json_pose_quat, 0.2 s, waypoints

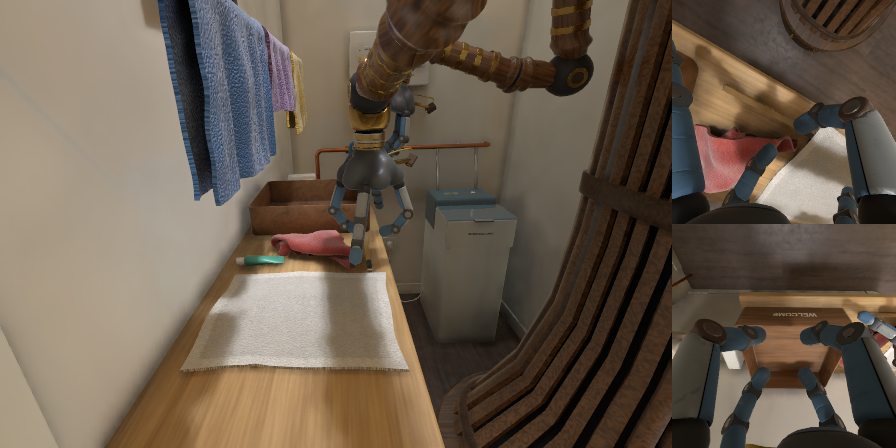R 443 -329 1050, 31 0 -95, 66 72 21, 68, tips 0 -45 178, 42 0 178, 0 43 178, -42 0 178. L 483 -28 920, 0 0 -100, -97 24 0, 37, tips 0 29 163, 146 0 157, 0 -27 163, -143 0 160. Base. Camera 534 632 1202, 3 -93 -36, -100 -2 -3
{"right": {"position": [0.443, -0.329, 1.050], "rotation": [0.144, 0.369, 0.917, 0.056], "gripper": 0.068, "thumb": [0.000, -0.045, 0.178], "index": [0.042, 0.000, 0.178], "middle": [0.000, 0.043, 0.178], "ring": [-0.042, 0.000, 0.178]}, "left": {"position": [0.483, -0.028, 0.920], "rotation": [0.001, -0.616, 0.788, 0.001], "gripper": 0.037, "thumb": [0.000, 0.029, 0.163], "index": [0.146, 0.000, 0.157], "middle": [0.000, -0.027, 0.163], "ring": [-0.143, 0.000, 0.160]}, "base": [0.000, 0.000, 0.000]}

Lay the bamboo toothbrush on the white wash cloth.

{"right": {"position": [0.447, -0.326, 1.049], "rotation": [0.145, 0.373, 0.915, 0.059], "gripper": 0.063, "thumb": [0.000, -0.042, 0.179], "index": [0.041, 0.000, 0.179], "middle": [0.000, 0.041, 0.179], "ring": [-0.041, 0.000, 0.179]}, "left": {"position": [0.484, -0.027, 0.915], "rotation": [0.000, -0.610, 0.792, 0.002], "gripper": 0.027, "thumb": [0.000, 0.023, 0.163], "middle": [0.000, -0.023, 0.163], "ring": [-0.146, 0.000, 0.157]}}
